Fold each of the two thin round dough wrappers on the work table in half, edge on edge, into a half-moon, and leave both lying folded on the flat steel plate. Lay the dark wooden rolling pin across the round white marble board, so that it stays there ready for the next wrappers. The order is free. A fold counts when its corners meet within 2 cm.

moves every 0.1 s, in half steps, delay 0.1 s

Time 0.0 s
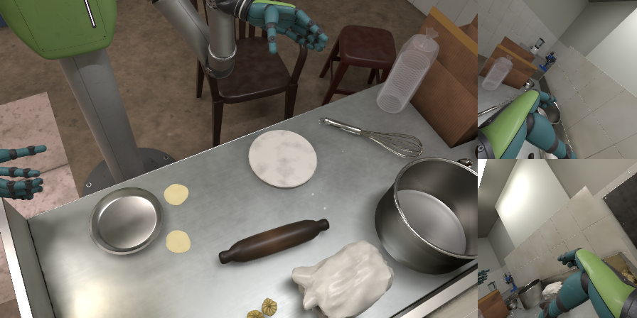C556 R409660354595512530532457416096t515488623i521606624m504606625r487607622l472604602e280662395 L540622407535515408407497464096t515512623i521394624m504394625r487393622l472396602e497696471

hold
Rm500498500
Ri498500500m500481499r500489501l500498501
Ri496500500m500456485r500458494l502476507
Ri495500500m502446462r502437467l506446496
Rm502461457r503451448l507440468
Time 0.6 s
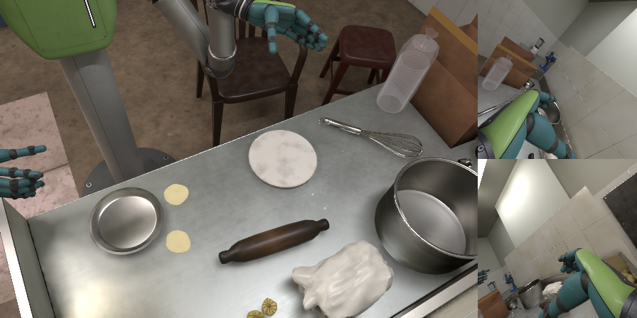C556 R409660354595512530532457416085t515488623i518605624m504570616r487575619l473587608e280662395 L540622407535515408407497464096t515512623i521394624m504394625r487393622l472396602e497696471

Ri498500500m502484471l505464455
Rl501491466
Rm500499494l500501485
Ri500499500m500500495r500501495
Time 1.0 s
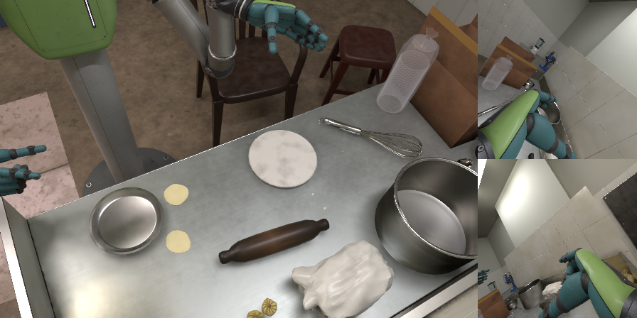C556 R409660354595512530532457416072t515488623i515605624m506543579r490539571l479538563e280662395 L540622407535515408407497464096t515512623i521394624m504394625r487393622l472396602e497696471

R510508500499502506500t500506501i500494501l500500497
R527522498500506516500t500511501i500489501
R544536497500510526500t500512501i500486498
R554544497500512531500t500511499i500486492
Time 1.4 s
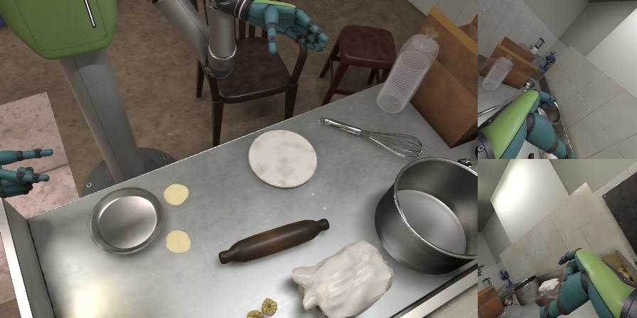C556 R413664354594520527533460415058t515496624i515595625m506544574r490540566l478539560e281663394 L540622407535515408407497464096t515512623i521394624m504394625r487393622l472396602e497696471

R557546497498512533500t500511493i500487484
R560546497498512535500t500513485i500489486
R560548497498512535500t500510485i501490492
R560548497500512534500t501508489i502490497
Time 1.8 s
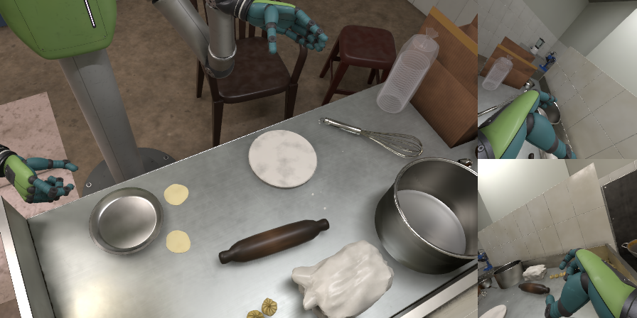C556 R425674353588543519535468412032t516513614i516577609m506544574r490540566l478539559e292672391 L540622407535515408407497464096t515512623i521394624m504394625r487393622l472396602e497696471

R560548497500514534500t501511495i501494499
R561548496500514534500t501508498i501495500e582524471
R560550497500512534500t500503499i500496500
R559550496498512535500i500497500
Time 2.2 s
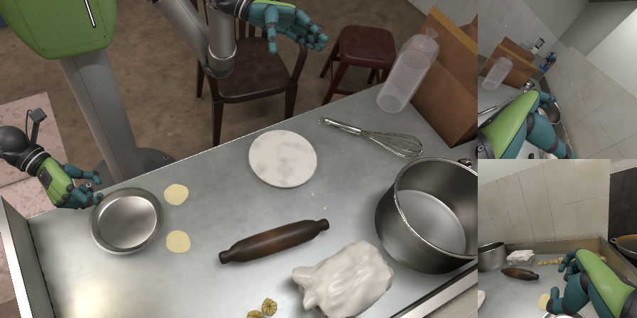C556 R438686352576563511533476409017t517524606i517568608m506544574r490540566l478539559e308679385 L540622407535515408407497464096t515512623i521394624m504394625r487393622l472396602e497695471

R558550499498514535500t500500501
R556550498498514535500t501503500
R553554498498512535500t501504500
R550558498500512534500t500502499i500497499
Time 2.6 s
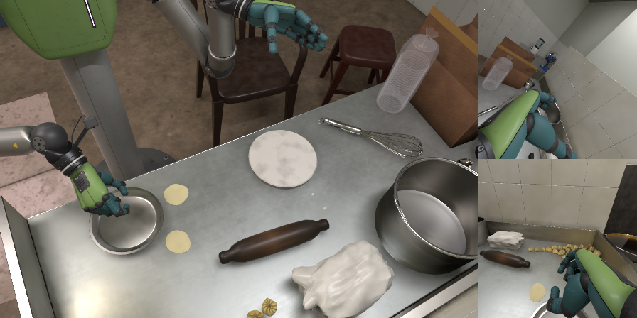C556 R449698351558581504530483406015t517525606i517566608m506543574r490540566l478539559e328682381 L540622407535515408407497464096t515512623i521394624m504394625r487393622l472396602e497695471

R549562496500512534500t500505498i501493497m500500497r500500497l501501498
R547564498498512535500t500501500i500499500m501500500r499500500l501500500e592494499
R543566498498514535500i499503501m500500501r500500501e591490503
R540566498498514533500i499504502l500500501
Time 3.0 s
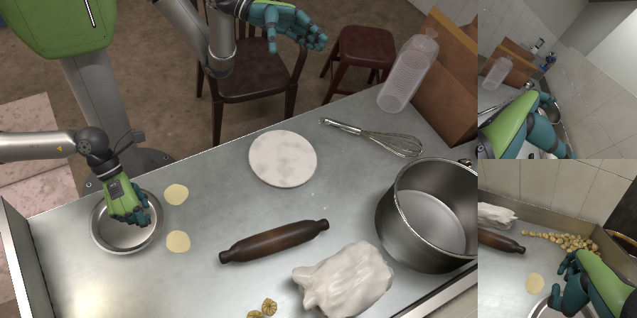C556 R459712350536593499525490404010t517528605i518563607m507543573r490540565l479539559e347682380 L540622407535515408407497464096t515512623i521394624m504394625r487393622l472396602e497695471

R537568498498512533500
R537570498498512535500
R534564500500512531500e592480523
R528554500498510525500e581470519
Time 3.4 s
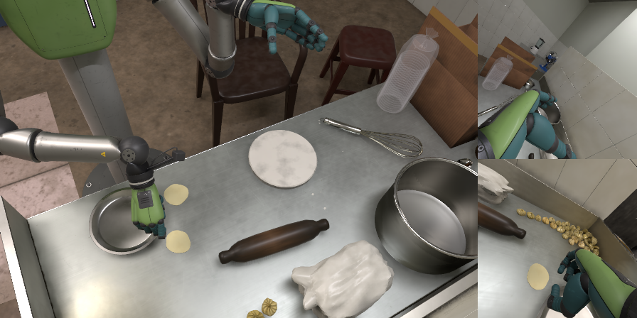C556 R466728349511599497517495402012t517528606i517566608m506543574r490540566l479539559e368680384 L540622407535515408407497464096t515512623i521394624m504394625r487393622l472396602e497695471

R517534496498506517500e554476512
Re525488505
R501502502
hold
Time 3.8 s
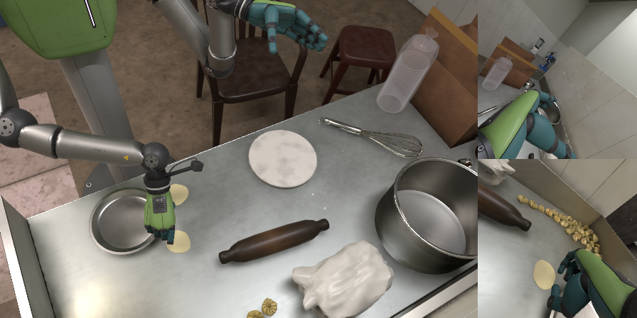C556 R469734349501600496514496401012t517528606i517566608m506543574r490540566l479539559e380676387 L540622407535515408407497464096t515512623i521394624m504394625r487393622l472396602e497695471

hold
R502502499
R503506500e506494501
R505510503e509490498
R505510503e509490498
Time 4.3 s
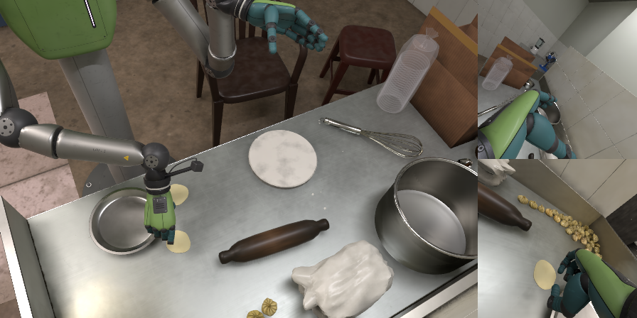C556 R469734349501600496514496401012t517528606i517566608m506543574r490540566l479539559e380676387 L540622407535515408407497464096t515512623i521394624m504394625r487393622l472396602e497696471

R505508503e509492498
R504508502e510492500
R505510503e510492500
R505510503e510492500
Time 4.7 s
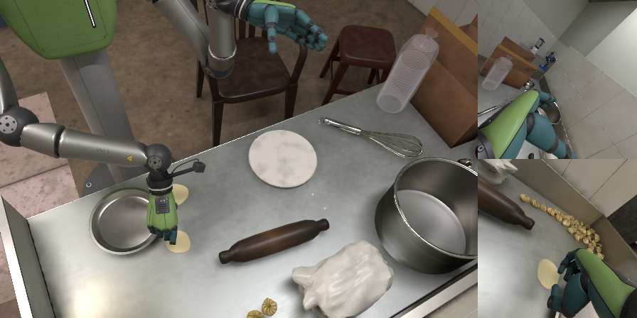C556 R470736350501600496514496401012t517528606i517566608m506543574r490540566l479539559e382674386 L540622407535515408407497464096t515512623i521394624m504394625r487393622l472396602e497696471

R504508502498500501500e510494502
R504508502
R505510503
R505510503
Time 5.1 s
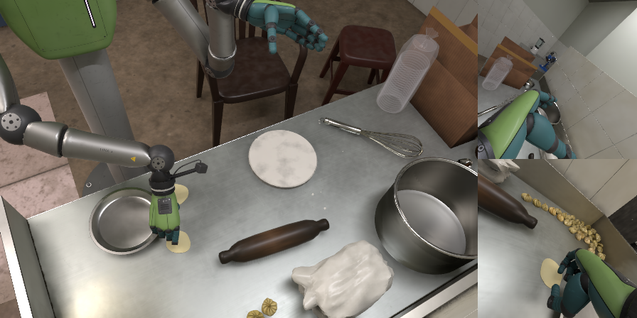C556 R471738350500600495514495401012t517528606i517566608m506543574r490540566l479539559e384672387 L540622407535515408407497464096t515512623i521394624m504394625r487393622l472396602e497696471

R505510503
R504510502
R504510502
R504510502
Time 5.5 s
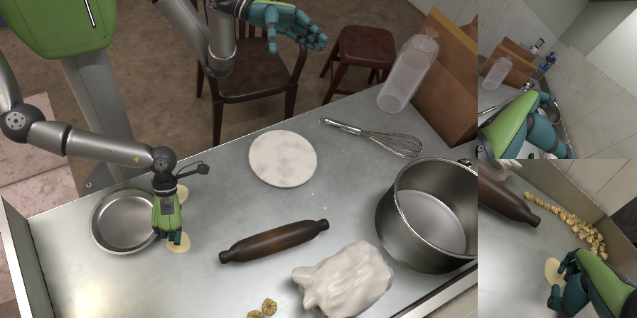C556 R472741351500600496514496401012t517528606i517566608m506543574r490540566l479539559e385673388 L540622407535515408407497464096t515512623i521394624m504394625r487393622l472396602e497696471

R503510500
R500512500
R500512500
R500512500
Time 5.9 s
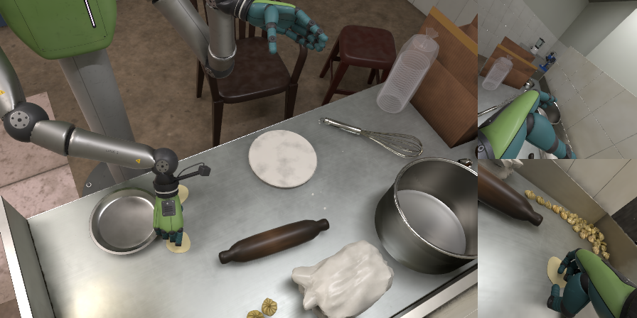C556 R473743351500600496514496401012t517528606i517566608m506543574r490540566l479539559e386674390 L540622407535515408407497464096t515512623i521394624m504394625r487393622l472396602e497696471

R500510500
R500510500
R500512500
R500500500
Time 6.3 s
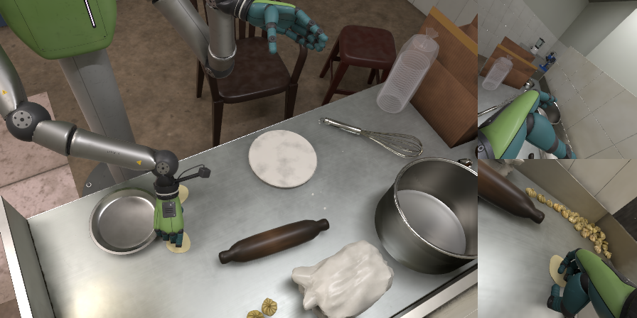C556 R473745351500600495514495401012t517528606i517566608m506543574r490540566l479539559e387675391 L540622407535515408407497464096t515512623i521394624m504394625r487393622l472396602e497696471

hold
hold
hold
hold
hold
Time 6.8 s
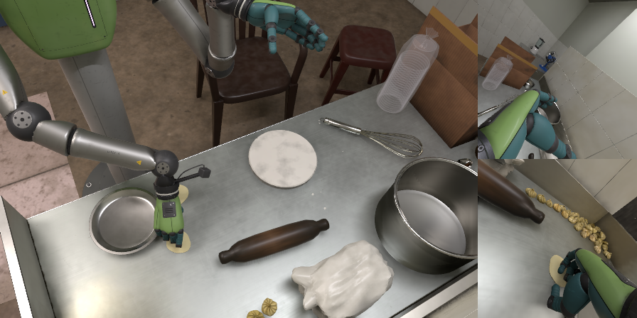C556 R473745351500600495514495401012t517528606i517566608m506543574r490540566l479539559e387675391 L540622407535515408407497464096t515512623i521394624m504394625r487393622l472396602e497696471

R498502501
R498504501t500502500i500497500
Rt500505500i500495500
R500504500
Ri500495500
Ri500496501
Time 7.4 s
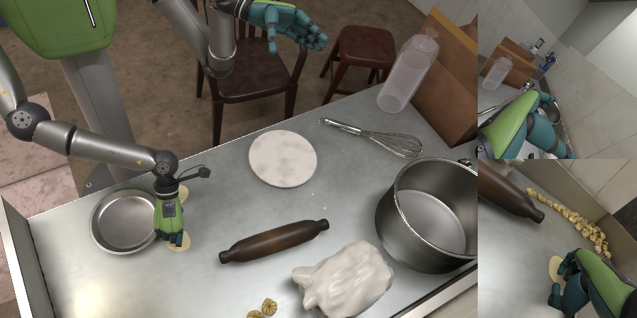C556 R473745351500600495514495401007t517531606i518562607m506543574r490540566l479539559e387675391 L540622407535515408407497464096t515512623i521394624m504394625r487393622l472396602e497696471

Rt500502501i500496501
Rt500502500i500496500
Rt500503500i500495500
Rt500503500
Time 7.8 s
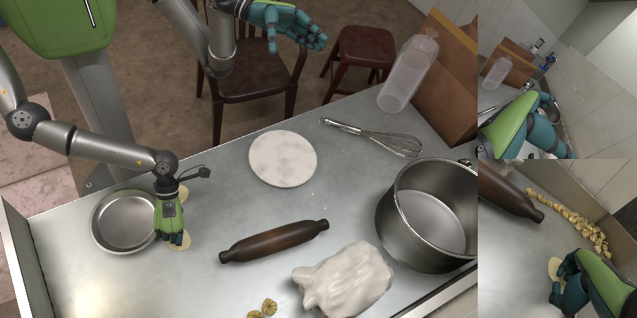C556 R473745351500600495514495401002t517534606i518558607m506543574r490540566l479539559e387675391 L540622407535515408407497464096t515512623i521394624m504394625r487393622l472396602e497696471

Rt500503500i500496501
Rt500503500i500496501
Rt500503500i500496500
Rt501503500i500500501
